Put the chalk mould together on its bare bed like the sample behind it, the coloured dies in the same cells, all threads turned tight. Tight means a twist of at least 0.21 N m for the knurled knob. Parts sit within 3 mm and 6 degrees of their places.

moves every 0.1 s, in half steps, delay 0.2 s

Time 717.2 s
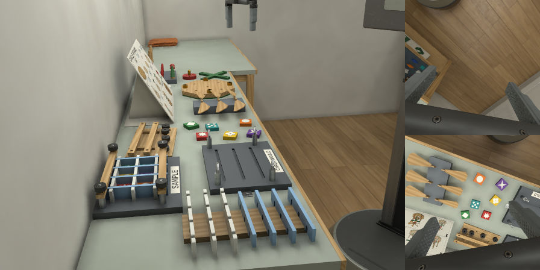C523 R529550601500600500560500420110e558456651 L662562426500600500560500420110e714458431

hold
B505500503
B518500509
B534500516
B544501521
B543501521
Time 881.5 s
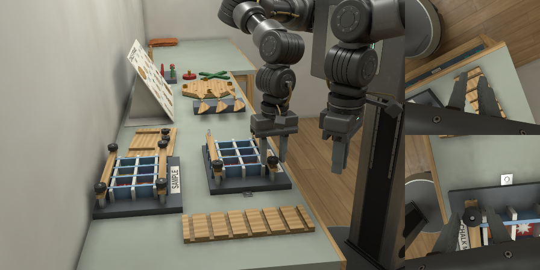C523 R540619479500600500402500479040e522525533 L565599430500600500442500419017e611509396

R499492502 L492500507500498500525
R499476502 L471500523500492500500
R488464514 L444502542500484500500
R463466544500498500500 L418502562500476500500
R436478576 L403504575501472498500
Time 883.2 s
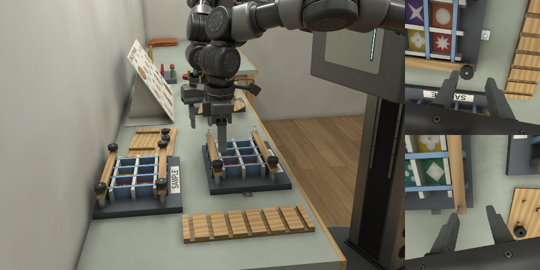C523 R489614539500600500404500473043e498518593 L505607475501600500500500400042e557518449

R411502604502498501500 L495554502500500500500
R410504603501496503500 L496542503
R412506602e502518555 L497524501
R426516588500498500500e499528542
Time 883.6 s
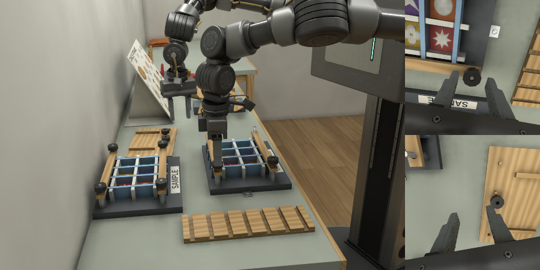C523 R471614559500600500404500471043e498519608 L503617476500600500500500400042e555526451

R455532556500498500500
R480536523
R495524506
hold
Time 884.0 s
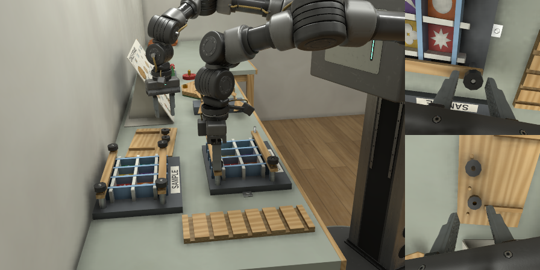C523 R460619572500600500405500470043e498524613 L503618476500600500500500400042e555527450

R501500498
hold
hold
hold
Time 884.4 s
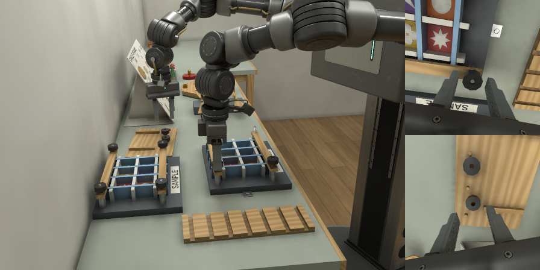C523 R460620572500600500405500470043e498525613 L503618476500600500500500400042e555527450

hold
R501500498
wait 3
R500516500500512500500
R498534499500524500500
R497546501500524500500
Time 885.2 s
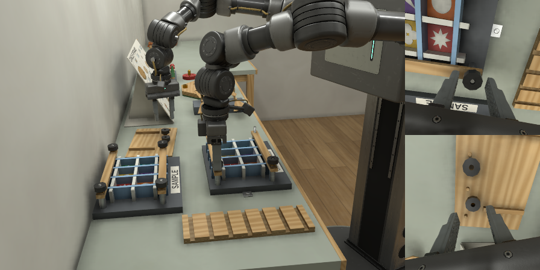C523 R460621572500600500404500472043e498526613 L503618476500600500500500400042e555527450

R497546501500516500500
R500542500
R501536498
R500522500
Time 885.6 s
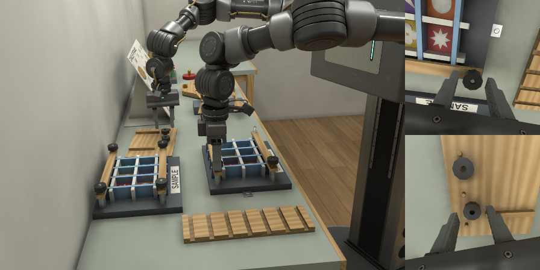C523 R460630572500600500401500484043e497532612 L503618476500600500500500400042e555527450

R500508500
hold
R502498501500500500474
hold
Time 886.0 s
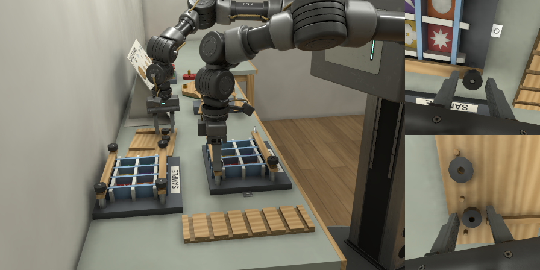C523 R460633572500600500401500484043e496534611 L503618476500600500500500400042e555527450

hold
hold
hold
hold
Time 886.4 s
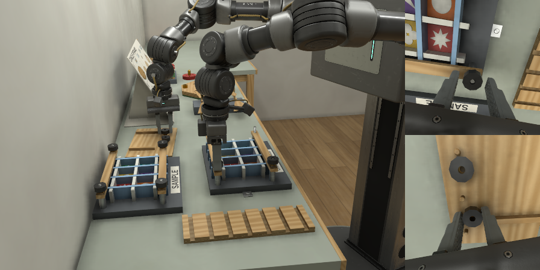C523 R460633572500600500401500484029e496534611 L503618476500600500500500400042e555527450

R501474498
R504448497
R512420493500496500500
R530414488500488500500
R558426473500466500500
R586452462501442498500
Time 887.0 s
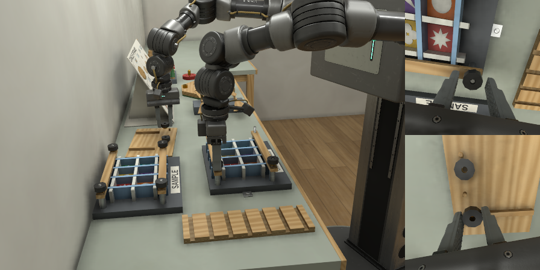C523 R461622571500600500402500482029e498526614 L503618476500600500500500400042e555527450

R603476453501430498500
R615488447501426498500
R619496445500426500500e502476470
R619496445501426498500
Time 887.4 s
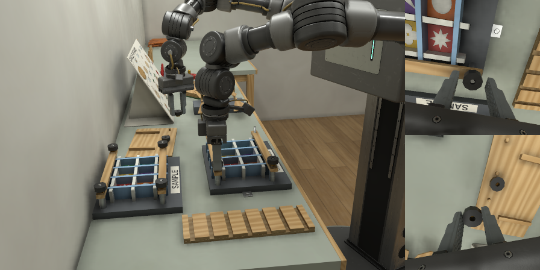C523 R478613563500600500415500447029e499519614 L503618476500600500500500400042e555527450

R620496445501426498500
R621498444501426498500
R619498445501426498500
R619498445499426497500
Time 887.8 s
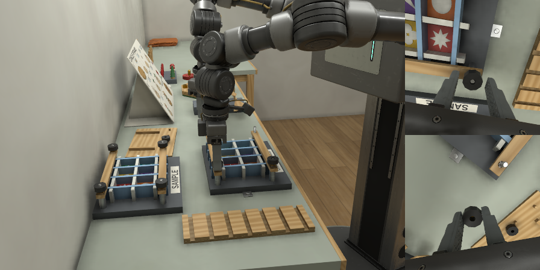C523 R502612552499600500452500412029e499515604 L503618476500600500500500400042e555527450

R618496446499428497500
R611498450498432499500e514488400
R586504460500446500500
R555508474500464500500
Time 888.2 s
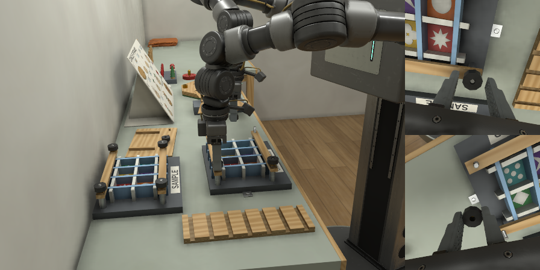C523 R525612542500600500501500400029e500513586 L503618476500600500500500400042e555527450

R526508488
R508504497
hold
R500500500500500500500
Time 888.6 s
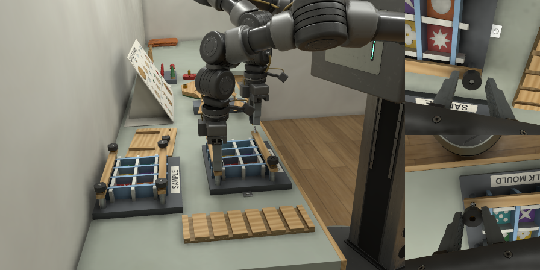C523 R535613537499600500522500403029e502513577 L503618476500600500500500400042e555527450

hold
R500502500 L503502499500502500500
R500506500 L502504501500506500500
R500510500 L502504501500508500475
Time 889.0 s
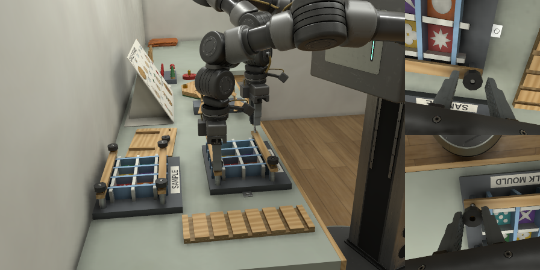C523 R535613537500600500522500403029e502513577 L503618476500600500500500400042e555527450

R500510500
R500512500
R500512500 L500500500
R500500500
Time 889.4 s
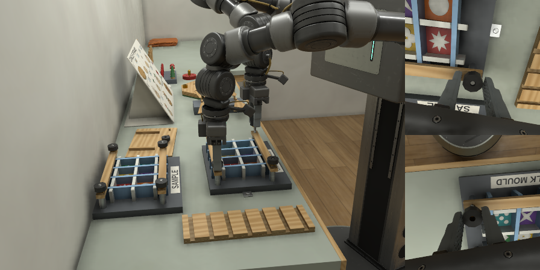C523 R535615537500600500522500403029e501515577 L503619476500600500496500400029e555527450

hold
hold
hold
hold
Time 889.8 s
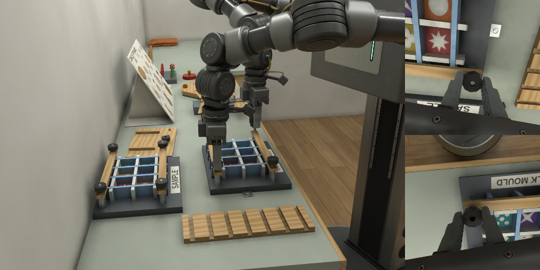C523 R535615537500600500522500403029e501515577 L503619476500600500496500400029e555527450

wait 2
R500500500500498500500
R501502503
hold
R499502502
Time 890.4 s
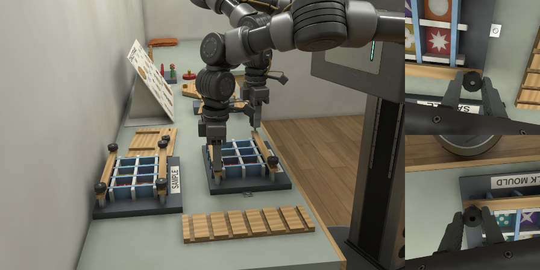C523 R535615537500600500523500403029e501515577 L503619476500600500496500400029e555527450

R496500498
hold
R499500497
R500500496500500500500
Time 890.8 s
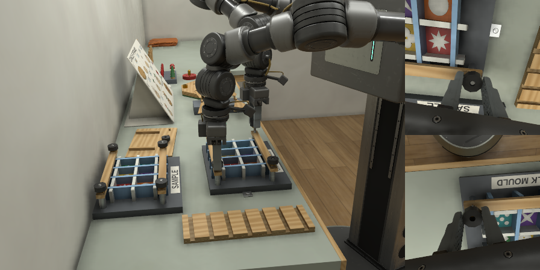C523 R535615537500600500523500403029e501515577 L503619476500600500496500400029e555527450

R502500496
R503500499
hold
R503498504
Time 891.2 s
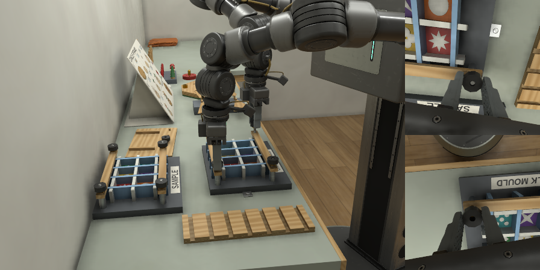C523 R535615537500600500523500403029e501515577 L503619476500600500496500400029e555527450

R501498503
R499500502
R499504502
R498506499
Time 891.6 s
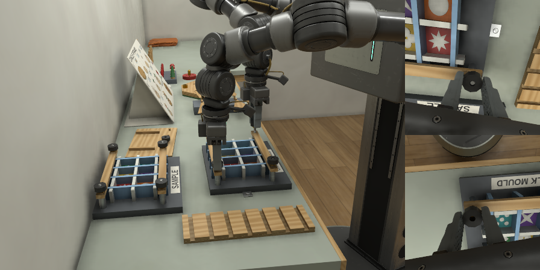C523 R535615537500600500523500403029e501515577 L503619476500600500496500400029e555527450

R498508499
R501508498
R500508500
R500510500
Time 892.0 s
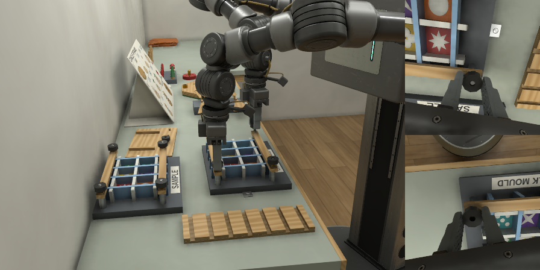C523 R535617537500600500523500403029e501517577 L503619476500600500496500400029e555527450

R500510500
R500510500
hold
R500502500
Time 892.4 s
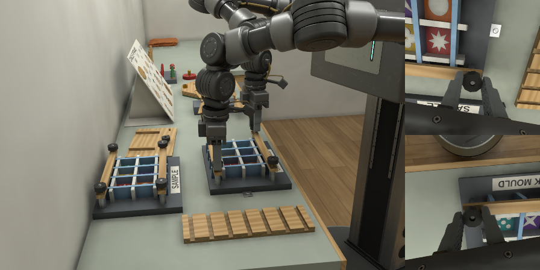C523 R535619537500600500523500403029e500518576 L503619476500600500496500400029e555527450

hold
hold
R500502500500548500500 L500500500500548500500
R500502500500598500500e500500500 L500500500500594500500
R500502500500626500500 L500500500500620500500
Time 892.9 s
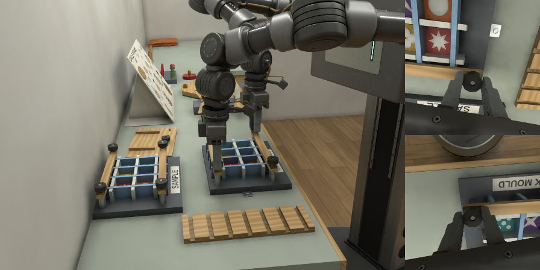C523 R535619537500600500521500402029e500519576 L503619476500600500495500400029e555526451

R500502500500628500500 L500500500500622500500e501468516
R500502500500630500500 L500500500500624500500e500476513
R500502500500630500500 L500500500500624500500e502486505
R500502500500628500500 L500500500500624500500e501496503
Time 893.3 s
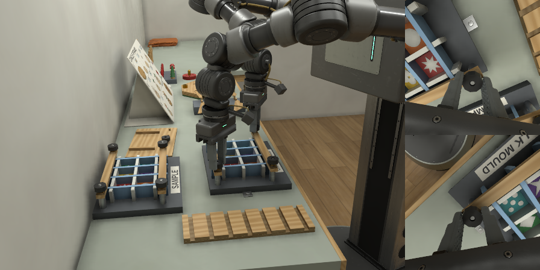C523 R535619537500600500442500419029e500519576 L503619476500600500424500435029e555521453

R500502500500628500500 L500500500500624500500e502496501
R500502500500628500500 L500500500500624500500e501500498
R500502500500628500500 L500500500500624500500e499504497
R500502500500628500500 L500500500500622500500e501500498
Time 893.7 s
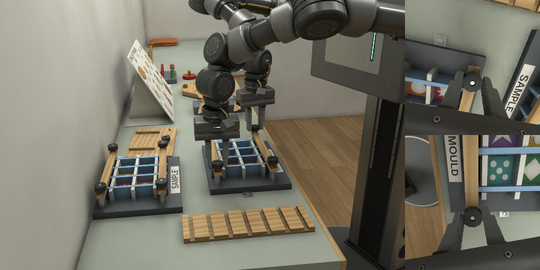C523 R535619537500600500400500493029e500519577 L503619476500600500401500514029e555520454

R500502500500628500500 L500500500500624500500e500500500
R500502500500628500500 L500500500500624500500e500500500
R500502500500628500500 L500500500500624500500e501500498
R500502500500628500500 L500500500500624500500e501500498
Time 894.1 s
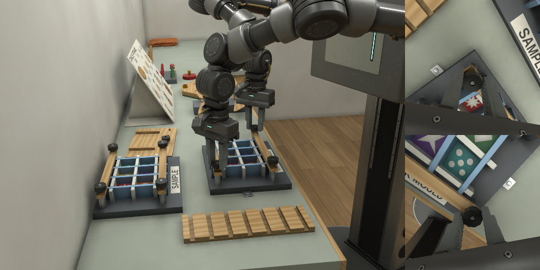C523 R535619537500600500431500572029e500519577 L503619476500600500445500584029e555521454

R500502500500628500500 L500500500500624500500e501500498
R500502500500628500500 L500500500500622500500e501498498
R500502500500628500500 L500500500500624500500e501498498
R500502500500628500500 L500500500500624500500e501500498
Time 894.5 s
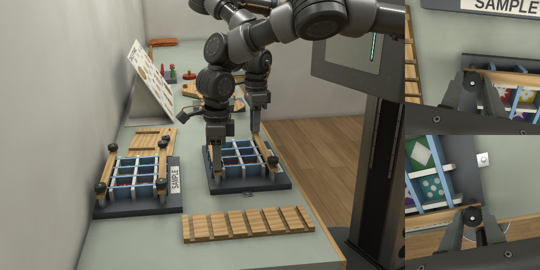C523 R535619537500600500512500599029e500519577 L503619476500600500527500596029e555521454

R500502500500628500500 L500500500500624500500e501500498
R500502500500630500500 L500500500500624500500e500500500
R500502500500630500500 L500500500500624500500e500498500
R500502500500630500500 L500500500500626500500
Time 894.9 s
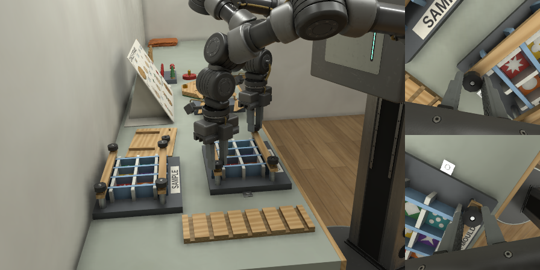C523 R535619537500600500583500555029e500519576 L503619476500600500590500544029e555521453

R500502500500622500500e500500500 L500500500500620500500
R500502500500594500500 L500500500500592500500
R500502500500562500510 L500500500500560500510
R500502500500530500507 L500500500500530500507
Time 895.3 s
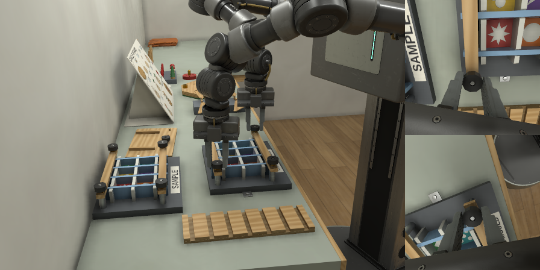C523 R535619537500600500596500473029e500519576 L503619476500600500593500464029e555518456

hold
hold
R500500500500490500500 L500500500500492500500
R500498500500450500500 L500500500500450500500
